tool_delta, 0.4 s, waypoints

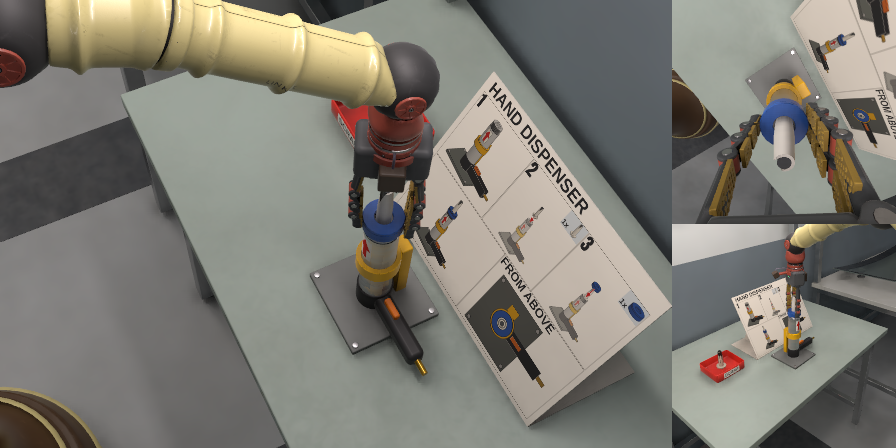R 90 1042 641, 0 100 0, 100 0 -5, 56. Camera 2041, 2 86 52, 100 -2 0

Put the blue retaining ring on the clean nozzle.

R501500502500500575511
